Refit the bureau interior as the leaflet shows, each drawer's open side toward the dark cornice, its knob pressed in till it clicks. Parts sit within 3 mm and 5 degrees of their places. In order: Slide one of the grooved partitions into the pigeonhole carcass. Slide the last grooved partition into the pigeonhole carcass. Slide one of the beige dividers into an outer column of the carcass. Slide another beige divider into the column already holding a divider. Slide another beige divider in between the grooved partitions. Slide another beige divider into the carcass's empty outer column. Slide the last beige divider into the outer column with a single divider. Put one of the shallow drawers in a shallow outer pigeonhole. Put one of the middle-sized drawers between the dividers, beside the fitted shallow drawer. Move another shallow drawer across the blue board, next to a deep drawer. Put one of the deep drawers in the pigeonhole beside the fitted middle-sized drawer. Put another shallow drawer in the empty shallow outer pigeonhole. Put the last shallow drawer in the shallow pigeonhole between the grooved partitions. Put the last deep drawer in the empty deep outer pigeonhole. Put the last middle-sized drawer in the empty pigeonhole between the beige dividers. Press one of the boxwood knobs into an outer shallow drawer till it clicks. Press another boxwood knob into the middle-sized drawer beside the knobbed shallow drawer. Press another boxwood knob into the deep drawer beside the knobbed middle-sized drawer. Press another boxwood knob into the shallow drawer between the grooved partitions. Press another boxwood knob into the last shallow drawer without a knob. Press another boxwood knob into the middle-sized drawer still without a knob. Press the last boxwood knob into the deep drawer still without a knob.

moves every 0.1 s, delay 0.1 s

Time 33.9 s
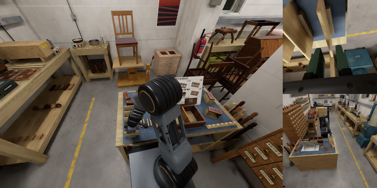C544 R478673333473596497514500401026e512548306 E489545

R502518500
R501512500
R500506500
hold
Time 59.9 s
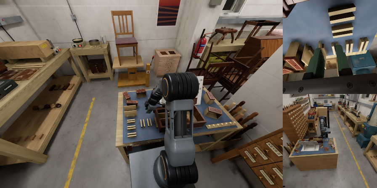C544 R508662372473596496514500401026e529551317 E489545

R449499510
R449500510
R449500510
R451503509
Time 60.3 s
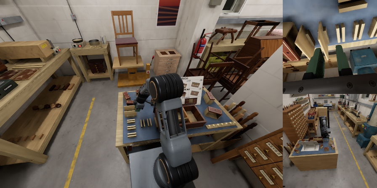C544 R488662376473596496514500401026e522553319 E489545

R455507508
R466513507
R478516505
R490511503
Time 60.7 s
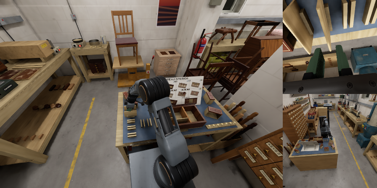C544 R471666378473596496514500401026e513559323 E489545

R497504501
hold
hold
R505509501
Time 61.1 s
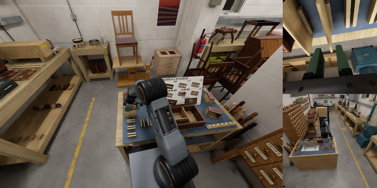C544 R470668379472596497514500401026e511562324 E489545

R510517501
R509521501
R504521501
R501518501
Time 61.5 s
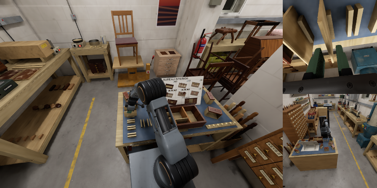C544 R473675379472596497514500401026e511564327 E489545

R501513500
R501506500
hold
hold
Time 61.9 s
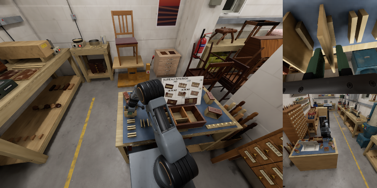C544 R473680379472596497514501401026e510568329 E489545

R500500500500500500474
hold
hold
hold
hold
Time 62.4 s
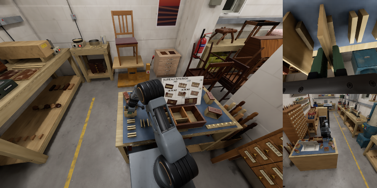C544 R473680379472596497514501401010e510568329 E489545

hold
hold
hold
R500484500
R502467499
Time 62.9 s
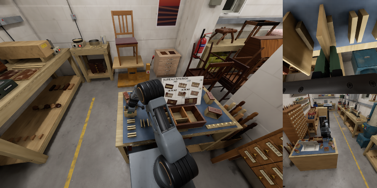C544 R473679379473596496514500401005e510568329 E489545

R511457498
R523457498
R536464498
R545473496
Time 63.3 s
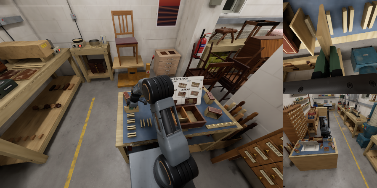C544 R480661379472596497514501401005e516558322 E489545

R551482495
R554489496
R555494496
R555496495
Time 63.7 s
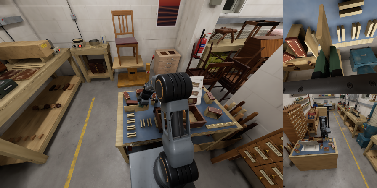C544 R502654377472596497514501401005e527550316 E489545

R555497495
R555497495
R555498496
R555498496
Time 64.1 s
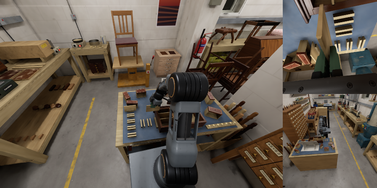C544 R526652375472596497514501401005e536548313 E489545

R556498496
R556497496
R556497496
R555498495
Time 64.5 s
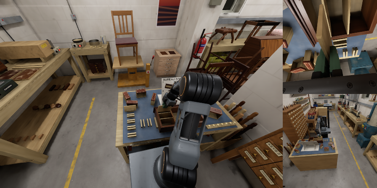C544 R550651373472596497514501401005e546548312 E489545

R556498496
R556498496
R555498496
R555498496
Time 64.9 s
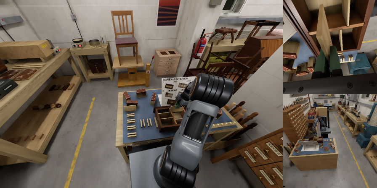C544 R574649371473596497514500401005e555550312 E489545

R556498496
R555498496
R552501496
R547505496
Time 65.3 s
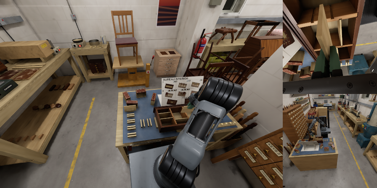C544 R598648369473596496514500401005e566555313 E489545

R536512497
R523516498
R511512500
hold
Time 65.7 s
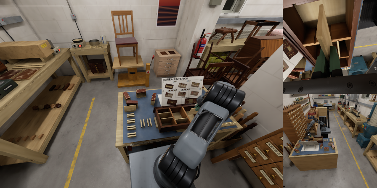C544 R611653368473596496514500401005e575562315 E489545

R500500500
hold
R500501500
R500505500
R500509499
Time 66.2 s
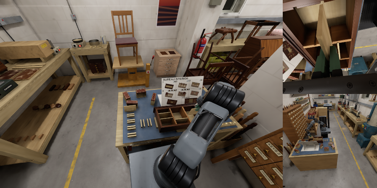C544 R612654368473596496514500401005e576563315 E489545

R500511499
R500510500
hold
hold
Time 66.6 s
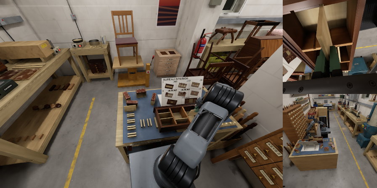C544 R612658368473596496514500401005e577565316 E489545

R500500500
hold
R500502500
R500513500
R500526500
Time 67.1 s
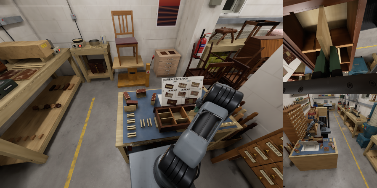C544 R612660368473596496514500401005e577566317 E489545

R500533500
R500534500
R500528500
R500520500
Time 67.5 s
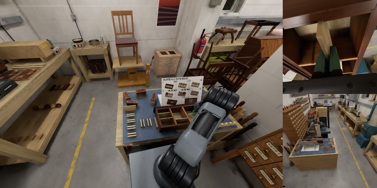C544 R612672368473596496514500401005e580571320 E489545

R500510500
R500503500500500500515
R500500500500500500510
hold
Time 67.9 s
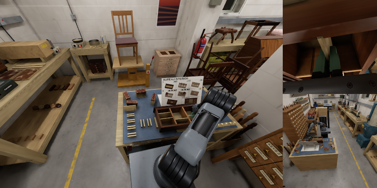C544 R612678368473596496514500401005e581574321 E489545

hold
hold
hold
hold
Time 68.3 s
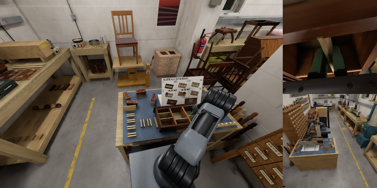C544 R612678368473596496514500401015e581574321 E489545

hold
R500485500
R497471501501498500511
R483468503504489498500
R467475506506480496500
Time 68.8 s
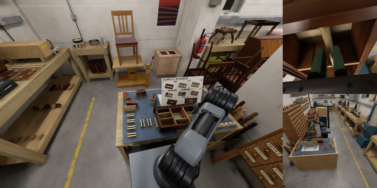C544 R611671368473596497515501401015e580571320 E489545

R457484509507473495500
R454493509507470494500
R453498509506469494500
R453499509506469495500
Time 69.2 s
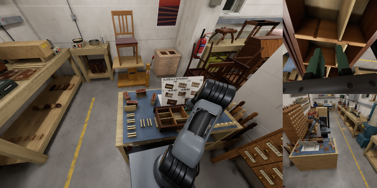C544 R595664371482598498550508414026e567560318 E489545

R453499509505469495500
R453499509504469494500
R453499510503469494500
R454499510503469494500
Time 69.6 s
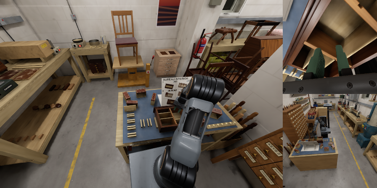C544 R574664375492600499585507447026e555555319 E489545

R454499509502469494500
R453499509501469494500
R453499510501469494500
R454499509500469494500
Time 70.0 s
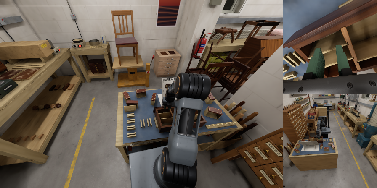C544 R550663380503600500600497498026e540553320 E489545

R454499509499469493500
R453499510498469493500
R453499510497470493500
R453498510496470493500
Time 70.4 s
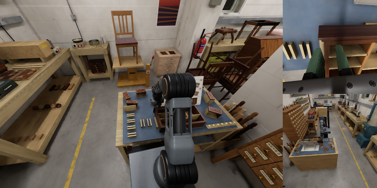C544 R532663384512599502591488539026e532554321 E489545

R453499509495469493500
R453499510495469493500
R454499510494470493500
R454498510493470493500
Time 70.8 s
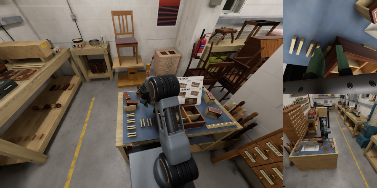C544 R512662388522597503562483577026e520558324 E489545

R453499510493470493500
R453500510492470493500
R454503509491471493500
R457506509491473493500
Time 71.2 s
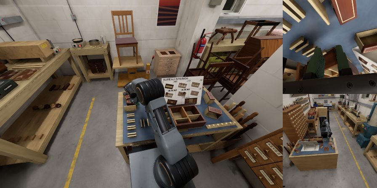C544 R491662392531595504520489597026e508567327 E489545

R467512507493480494500
R479516504496487497500
R491511502498494499500
R498504501
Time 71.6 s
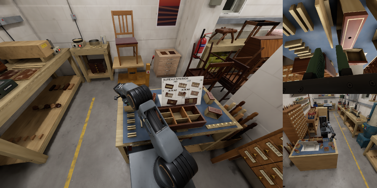C544 R476666395538592505488499599026e498578330 E489545

hold
hold
R494507499
R489516498
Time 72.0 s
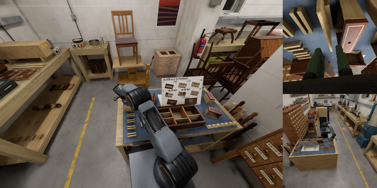C544 R475667395538592505487500599026e497580331 E489545

R490522498
R494522499
R498518500
R500512500
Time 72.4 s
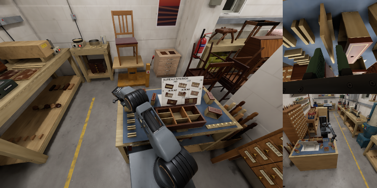C544 R472676394538592505487500599026e494586332 E489545

R500506500
hold
R500500500
R500500500500499500474
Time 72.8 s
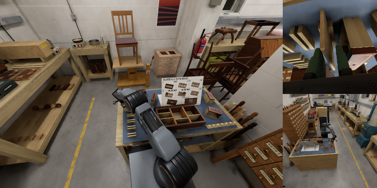C544 R472679394538592505487500599026e494588333 E489545

hold
R500500500500500500500
hold
hold
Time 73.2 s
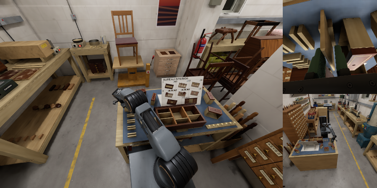C544 R472679394538592506486500599017e494588333 E489545

hold
hold
hold
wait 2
R501485500
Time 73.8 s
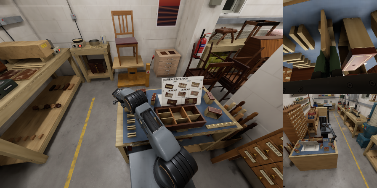C544 R472679394538592505486500599005e494588333 E489545

R502469500
R509458499
R519457498
R532463497
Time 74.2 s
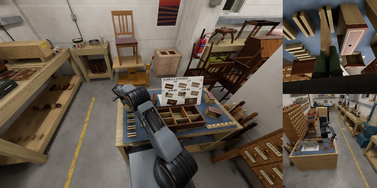C544 R476663394538592506486499599005e498576329 E489545

R542471496
R548480495
R550486495
R551490495
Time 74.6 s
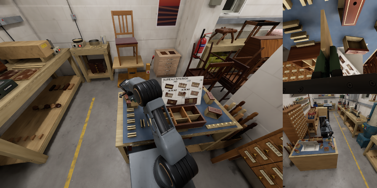C544 R493654393538592506486500599005e507565326 E489545

R552492495
R552494495
R552495495
R552496495
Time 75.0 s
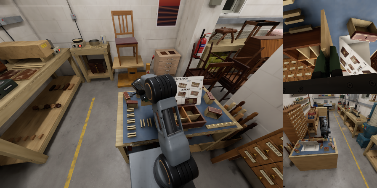C544 R519651390538592506486500599005e521555321 E489545

R552496495
R552495495
R552495495
R552495495
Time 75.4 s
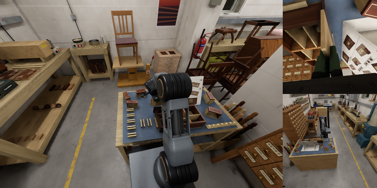C544 R539649388538592506486500599005e528552318 E489545

R552496495
R551496495
R551495495
R552495495
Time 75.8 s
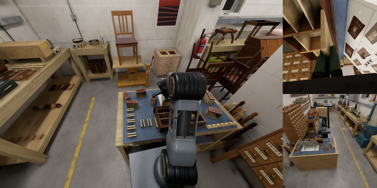C544 R561647386538592506486500599005e537550316 E489545

R552495495
R551495496
R550496496
R549499496
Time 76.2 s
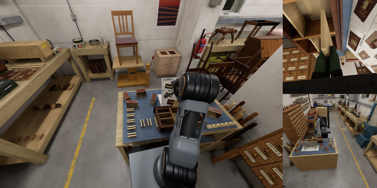C544 R584645384538592506486500599005e546549314 E489545

R547502496
R544506496
R539510497
R527516498
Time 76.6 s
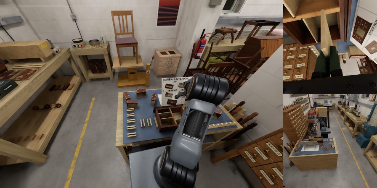C544 R605647382538592505486500599005e555552315 E489545

R515519499
R506513500
hold
hold
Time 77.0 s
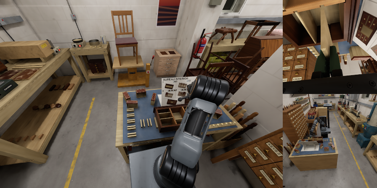C544 R611653382539592506486500599005e560556318 E489545

hold
R500505500
R500510499
R500512499
R500510500
